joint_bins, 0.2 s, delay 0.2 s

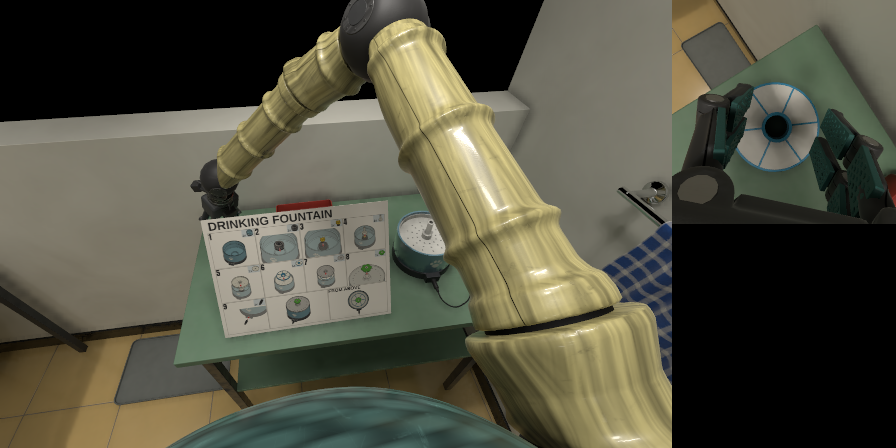R joints 114 -1 39 88 101 25 49, 828 169 886, 34 24 -91, 58 -82 0, 66. Torso joints 688. Base. Head -13 46. Camera 129 -17 1538, 67 -16 -72, -23 -97 0

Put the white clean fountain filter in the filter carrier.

128 128 128 128 128 128 128 151 128 128 128 128 128 128
